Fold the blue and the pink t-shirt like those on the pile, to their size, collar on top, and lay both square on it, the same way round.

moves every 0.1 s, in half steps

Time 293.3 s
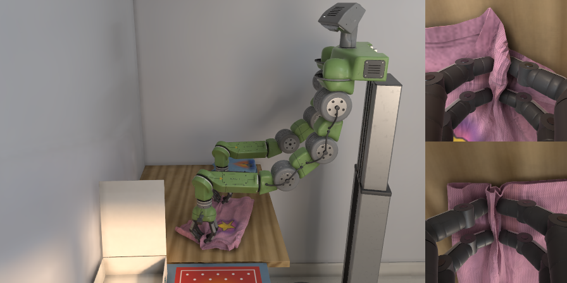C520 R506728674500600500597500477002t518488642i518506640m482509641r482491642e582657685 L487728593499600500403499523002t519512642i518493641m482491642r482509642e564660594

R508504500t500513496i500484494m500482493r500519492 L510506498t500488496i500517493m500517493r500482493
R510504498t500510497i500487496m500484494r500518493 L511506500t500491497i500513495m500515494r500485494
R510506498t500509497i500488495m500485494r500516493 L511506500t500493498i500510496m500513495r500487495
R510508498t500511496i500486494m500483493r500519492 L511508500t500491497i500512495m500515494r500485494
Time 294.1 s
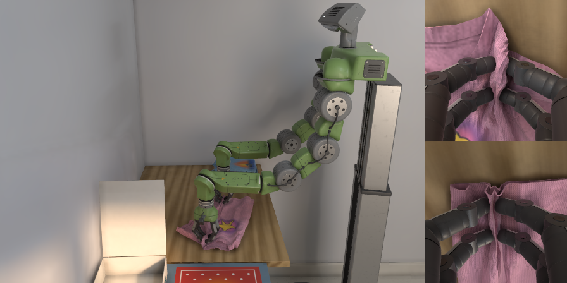C520 R507728674499600500597501477002t518489644i518506642m482508643r482490644e584658685 L488728593498600500403499523001t519511644i518493643m482492643r482509643e566661594

R513510498r500528485 L511512500i500525485m500527484
Rt500520490i500474485m500471483r500531482 L511510500t500480490i500527484m500528483r500471483
R511510500t500521489i500473484m500470482r500532481 L513510498m500529483r500470483
R511510500
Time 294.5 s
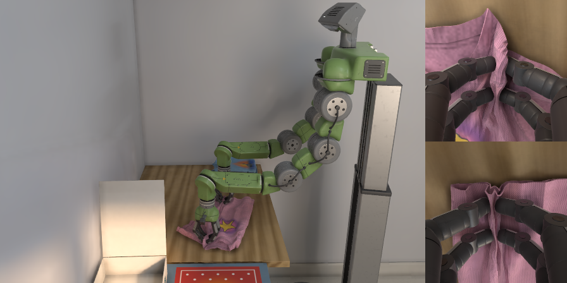C520 R508728674499600500597501477001t518489644i518506643m482508644r482490644e585659685 L489728593498600499403498523001t519510644i518493643m482492643r482508643e567661594

R513510498i500473483 L510510498
L511510500t500480489r500470482
L510510498i500528483
hold
hold
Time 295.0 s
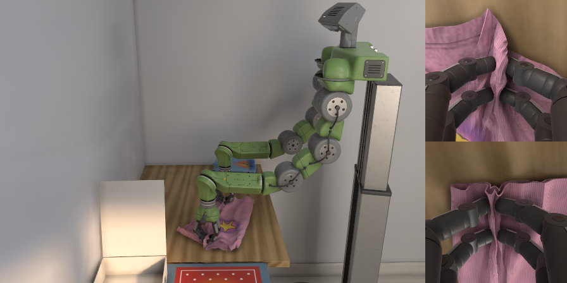C520 R509728673499600500597501477001t518489644i518506643m482508644r482490644e585659685 L490728592498600500403498522001t519511644i518494643m482492643r482508643e568662594

R507508501 L508512500
hold
R507510501
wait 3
R508504500 L508504500
R510496501 L510498498
R510490501 L508490497500500497500
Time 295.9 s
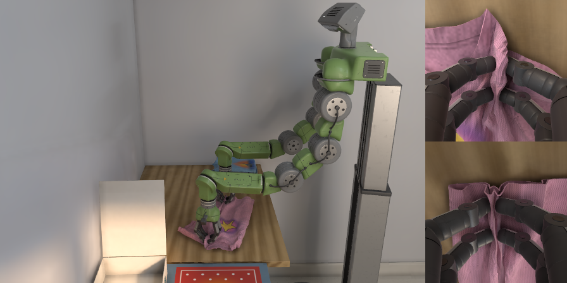C520 R510727673500600500597500477001t518489644i518506643m482508644r482491644e586659685 L491728592499600500403499522001t519511644i518494643m482492643r482508644e568662594

R507482501m500470481 L507482498
R508474500r500532480 L508474500501500499500m500530482
R511472500 L510472498
R511472500 L510472498500502497500
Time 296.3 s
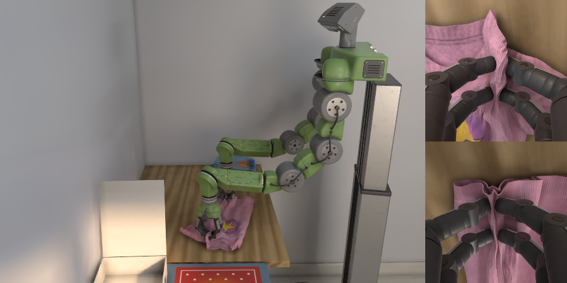C520 R511722673500600500597500477001t518489644i518506643m482508644r482491644e588659685 L492723592500600500403500523001t519511644i518494643m482492644r482508644e569661594

R511472500501498499500 L510470498
R513470501 L513470498t500479489
R514470500 L514468497
R518468498 L515466496
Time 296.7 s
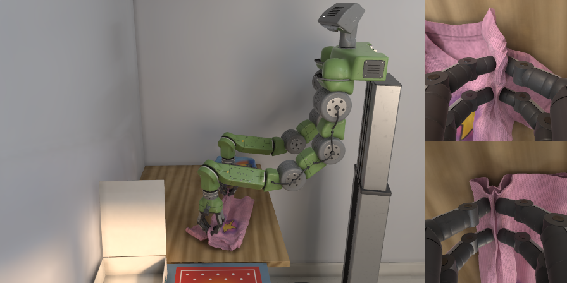C520 R514716673500600500597500477001t518489644i518506643m482508644r482491644e589658685 L494717591501600500403501523001t519510644i518493643m482492644r482508644e570660594

R520466497 L520466494r500469481
R523466497 L523464494
R525466497 L524464495
R527466495 L525466494
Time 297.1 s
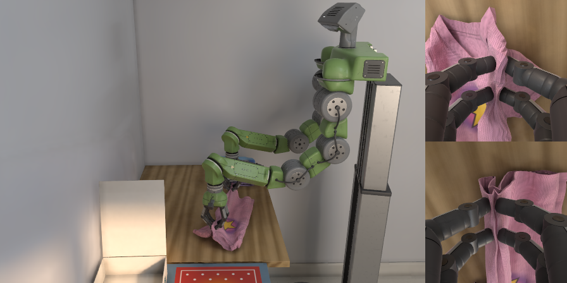C520 R518709672500600500597500477001t518489644i518506643m482508644r482491644e593658685 L499710590501600500403501523001t519510644i518493643m482492644r482508644e574659594

R527468495 L527468493
R528470497 L528468494
R530470495 L528468494
R531470494 L531470494
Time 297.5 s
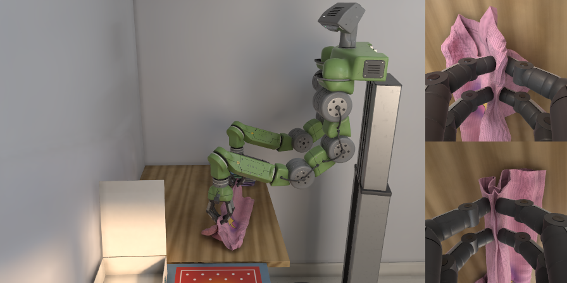C520 R524703671500600500597500477001t518489644i518506643m482508644r482491644e597657685 L504703588501600500403501523001t519510644i518493643m482492644r482508644e578658593

R531472494 L531470494
R532474495 L532472492
R531476494 L532476492
R531480494 L531480494
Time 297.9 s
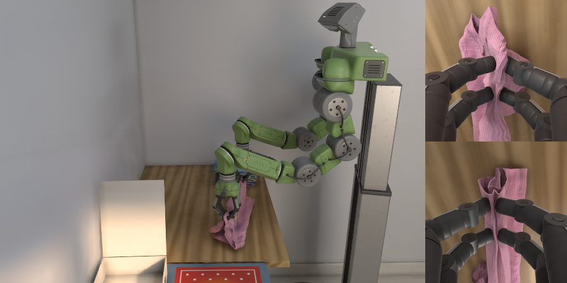C520 R530698669500600500597500477001t518489644i518506643m482508644r482491644e602655686 L510698587501600500403501523001t519510644i518493643m482492644r482508644e583656593

R531482494 L531482494
R531486494 L531484494
R531488494 L528486494
R527488495 L527488495e521488501
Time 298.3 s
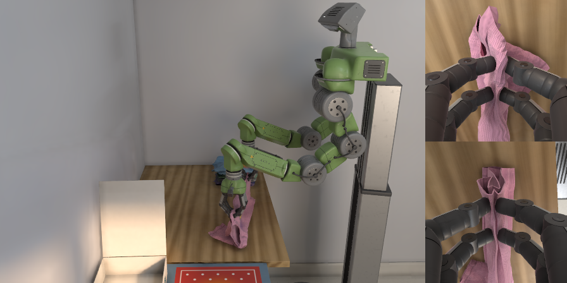C520 R536695668500600501597500477001t518489644i518506643m482508644r482491644e607655686 L516695585501600500403501523001t519510644i518493643m482492644r482508644e588655593

R525490497 L527490495e521486501
R524494495e511496503 L524492495e521488501
R524496495 L524494495
R521494495 L521494495
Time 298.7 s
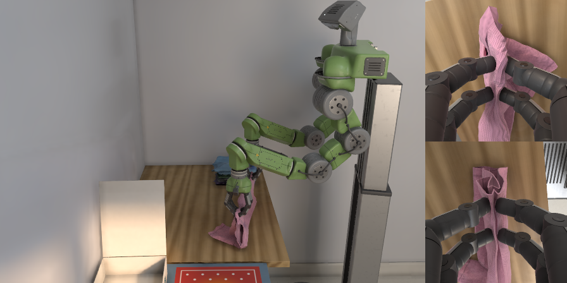C520 R540693667501600501597500477001t518489644i518506643m482508644r482491644e610654687 L521693584501600500403501523001t519510644i518493643m482492644r482508644e593652594

R517496497 L517496497
R510498498 L510498498
hold
R501498501
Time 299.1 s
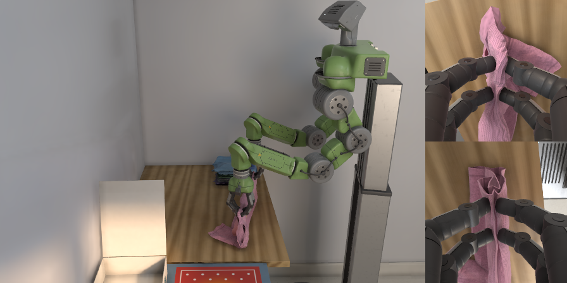C520 R542693666501600500597499477001t518489644i518506643m482508644r482491644e612654687 L522693584501600500403501523001t519510644i518493643m482492644r482508644e595652594

hold
hold
hold
hold
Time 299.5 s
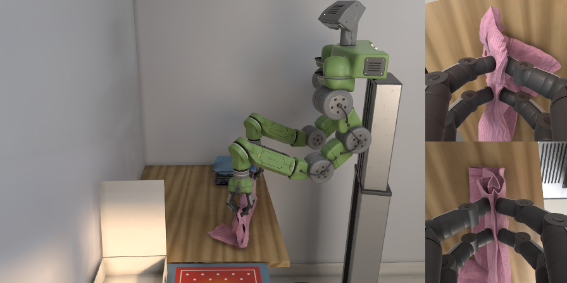C520 R542693667501600500597499477001t518489644i518506643m482508644r482491644e612654687 L522693584501600500403501523001t519510644i518493643m482492644r482508644e595652594

L503498500
hold
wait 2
R499502501499500499500 L499502501500500497500
R494506503499500496500 L493506502499500496500
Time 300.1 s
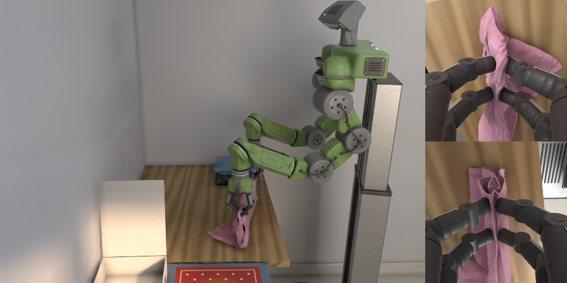C520 R541693667501600500597499477001t518489644i518506643m482508644r482491644e612654687 L522694584503600500403503523001t519510644i518493643m482492644r482508644e594652594

R489510503497500494500 L487508504499500496500
R487510504498502493500 L486510506497500494500
R485510504498502493500 L486510506498500493500
R483512506498500493500 L485512504498500493500
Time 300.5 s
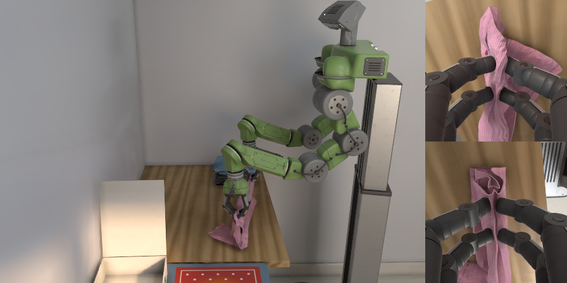C520 R538696667507600499597493477001t518489644i518506643m482508644r482491644e607653686 L519696585507600499403507523001t519510644i518493643m482492644r482508644e589652593

R483514506497500492500 L483514503498498493500
R483516506497500492500 L482516505497498492500
R480518506497500492500 L480518506497500492500
R479520507498500493500 L479518507498502493500
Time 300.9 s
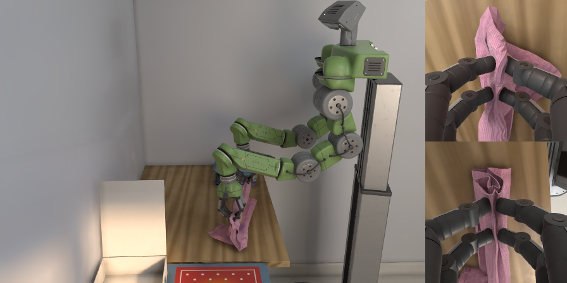C520 R534700668514599497596486477001t518489644i518506643m482508644r482491644e601652686 L514700586513599497404514522001t519510644i518493643m482492644r482508644e583651593

R476520507498500493500 L477520506498500493500
R477522506498500493500 L477522506497500492500
R476522507497500492500 L477522506497500492500
R476524507497500492500 L476522507498500493500i500529482
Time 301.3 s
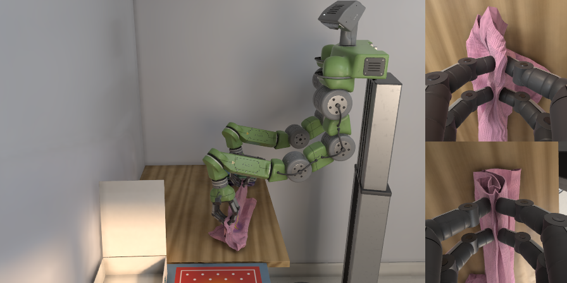C520 R529705670520598495595479478001t518490644i518506643m482508644r482491644e593652685 L509705587520598496405520522001t519510644i518493643m482492644r482508644e575651593

R476524507497500494500 L476524507498500493500
R477524506497500494500r500532480 L477524506498500493500
R477524509498500493500 L476524507497500494500m500531481
R476524507500500494500 L476524507497500494500
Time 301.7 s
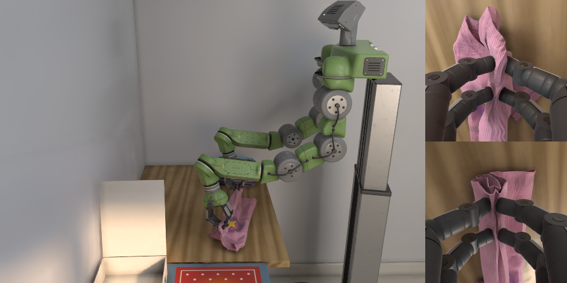C520 R524710671525597494594474478001t518490644i518506643m482508644r482491644e585651685 L504710588525597494406526522001t519510644i518493643m482492644r482508644e567651594

R476526507499500496500m500469481 L476524507499500496500
R476524507499500496500e462484502 L477524506500500494500e479502502
R479524507497500494500t500521489 L477522506500500494500e459494502
R479522507499502496500 L479522507497500494500
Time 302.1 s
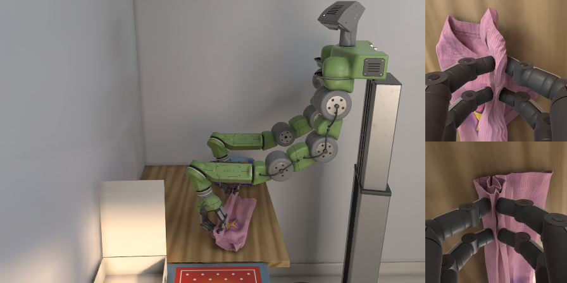C520 R518716672530595493593469478001t518490644i518506643m482508644r482491644e577649685 L499716589530595494407530522001t519510644i518493643m482492644r482508644e559650594

R479522507500502497500 L479520507499500496500
R480518506499500499500i500472482 L480518506
R483518506499500499500t500521488 L482518505499500499500
R483518506 L483518506
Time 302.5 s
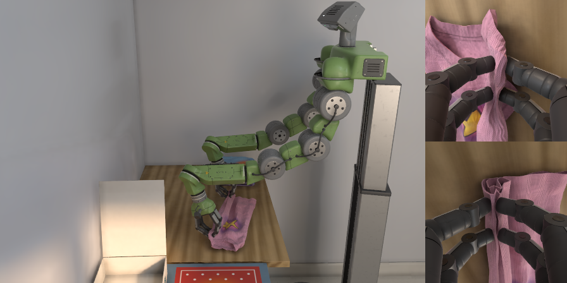C520 R514720673532595492592467478001t518490644i518506643m482508644r482491644e571647685 L494720590532594493408533521001t519510644i518493644m482492644r482508644e552648595

R483516506500500500500 L483516506
R486514506499500499500 L486514506500500500500
R487512504 L487512504
R489512506500500500500 L490510504499500499500
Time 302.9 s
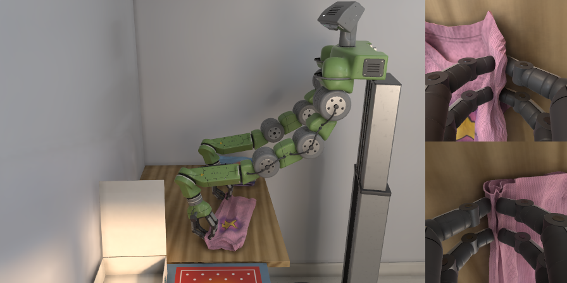C520 R510723674533594492592466478001t518490644i518506643m482508644r482491644e565644686 L491724591533594492408534521001t519510644i518493644m482492644r482508644e546646595

R490508504500500500500 L492508503
R493506504 L493506504500500500500
R499502501500500500500
L501498501
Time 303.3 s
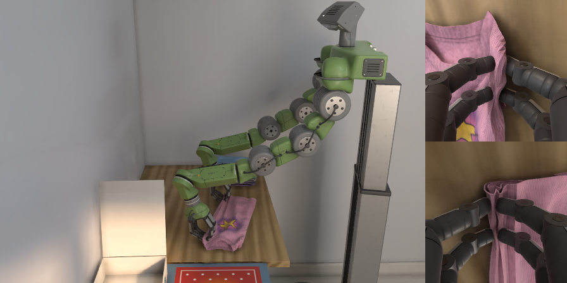C520 R508725674533594492591466478001t518490644i518506643m482508644r482491644e561641686 L489725592533594492409534521001t519510644i518493644m482492644r482508644e543645596

hold
hold
hold
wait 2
R506498503
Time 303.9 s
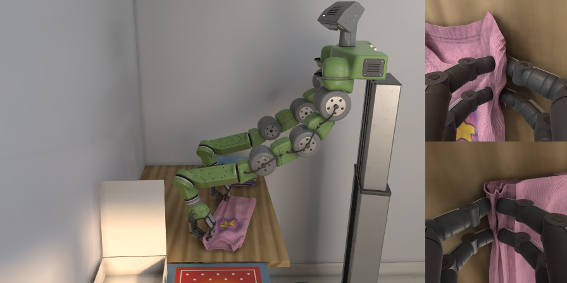C520 R508725674533594492591466478001t518490644i518506643m482508644r482491644e561641685 L489725592533594492408534521001t519510644i518493644m482492644r482508644e543645596

hold
L504496501
hold
hold
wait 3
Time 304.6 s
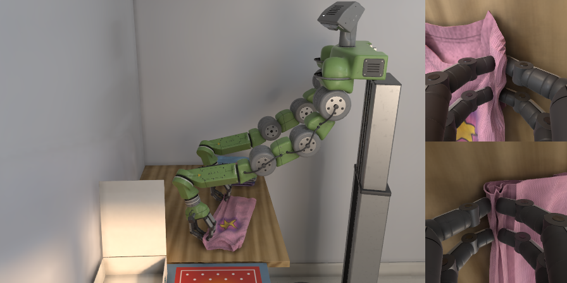C520 R509725674533594492591466478001t518490644i518506643m482508644r482491644e562642686 L489725592533594492408534521001t519510644i518493644m482492644r482508644e543645596

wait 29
R500500503 L500498503
R497500503 L499498504
R494498503 L496498504
R496498501t500521489i500472483 L496498504500502500500i500529482m500530481
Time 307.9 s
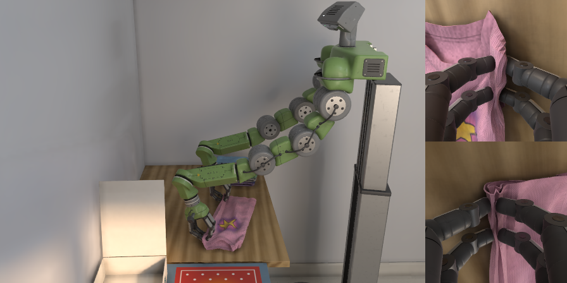C520 R508725675533594492591466478001t518490644i518506643m482508644r482491644e560640686 L488725592533594492408534521001t519510644i518493644m482492644r482508644e542644596

R499498501t500515493i500480489m500477488r500524487 Lt500485493i500521489m500523488r500477488
Rt500503499i500497499m500494498r500507497 L501498501t500497499i500504498m500506498r500495498
R503498503t500494502i500509503m500507502r500494502 Lt500506502i500492502m500493502r500507502
R503496503t500493502i500511503m500509502r500492502 L501496501t500507502i500489503m500491502r500510502
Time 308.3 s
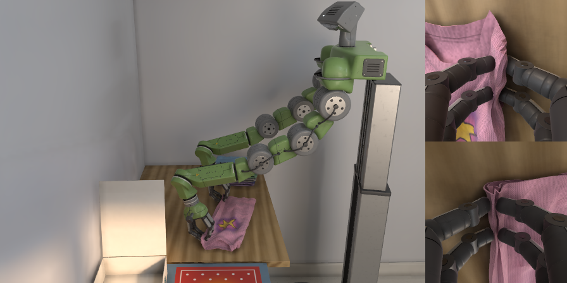C520 R507725675533594492591466478004t518488645i518508644m482509645r482490645e559639685 L488725592533594492409534522003t519511645i518492644m482491645r482509645e541643596

Rt500491502i500514503m500513502r500489502 Lt500510502i500486503m500488502r500512502
R501496501t500496501i500507502m500507501r500494501 L501496501t500505501i500492502m500493501r500507502
Rt500496500i500506500m500506500r500495500 L501496501501500501500t500504501i500495501m500495501r500505501
R501494501501500501500i500502500m500502500 L501494501t500502500i500497500m500497500r500503500
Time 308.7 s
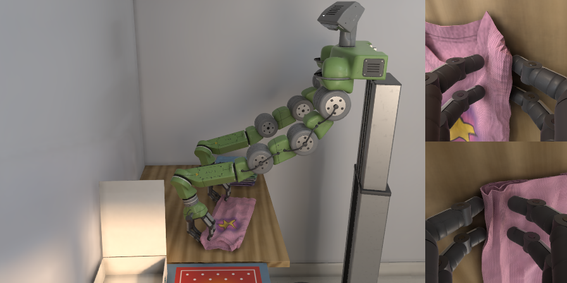C520 R506725675533594492591466478024t518481647i518520647m482520647r482481647e558638686 L487725592533594492409534522024t519520647i518480647m482480647r482520647e541643596

Rt500496500i500504500m500504500r500496500 L501492501t500504500i500497500m500496500r500504500
R501492501t500498500i500502500m500502500 L501492501t500502500i500498500m500498500r500502500
R503494503t500496500i500504500m500505500r500495500 L500492503t500504500i500496500m500496500r500504500
R501492504t500498500i500502500m500502500r500498500 L500494503500500503500t500502500i500497500m500498500r500502500
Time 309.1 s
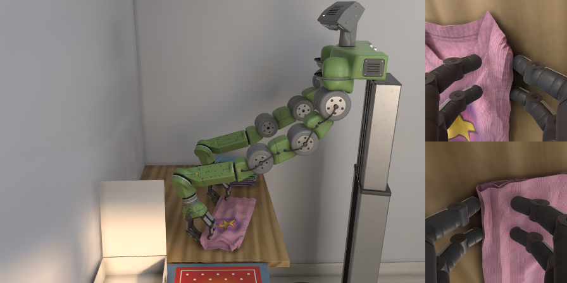C520 R506724675533594492592466478030t518477647i518523647m482523646r482477647e558638685 L487724593533594493408534522030t519523647i518477647m482477647r482523647e540643596

R503490503500500503500t500495500i500505500m500505500r500495500 L500490503t500505500i500495500m500495500r500505500
R501486501500500506500t500498500i500502500m500502500r500498500 L501488501501500504500t500502500i500498500m500498500r500502500
R501484501502500507500t500496500i500504500m500504500r500496500 L500480503502500507500t500504500i500496500m500496500r500504500
R501478501503500508500t500498500i500502500m500502500r500498500 L501478501502500510500t500502500i500498500r500502500
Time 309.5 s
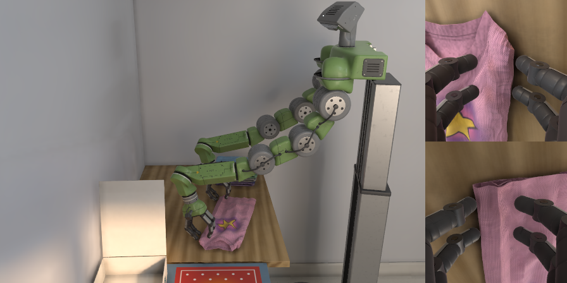C520 R505722675530595493593469478038t518473647i518527647m482527647r482473647e561640686 L486722593530595493407530522038t519527647i518473647m482473647r482527647e543644596

R503474503502500510500t500497500i500504500m500504500r500496500 L501474501502500510500t500503500i500497500m500496500r500504500
R504472501502500510500i500502500m500502500r500498500 L503474500503498508500m500498500r500502500
R504472501503500511500t500497500i500503500m500503500r500497500 L504472501502500510500t500503500i500497500m500497500r500503500
R504474501503500511500 L504472501503500511500t500502500
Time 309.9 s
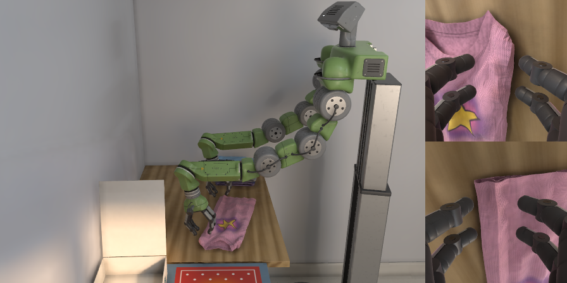C520 R505717675522597495595477477044t518470647i518530647m482530647r482470647e567645685 L485717593523597495405523523044t519530647i518470647m482470647r482530647e548647595

R504474501503500511500t500498500i500503500m500503500r500497500 L504472501503500511500t500502500i500497500m500497500r500503500
R506472500503500511500t500498500 L506472500503500511500t500502500
R506472500503500511500i500502500m500502500r500498500 L506472500503500511500m500498500
R506474500502500510500t500498500i500502500m500502500r500498500 L506474500502500510500t500502500i500498500m500498500r500502500
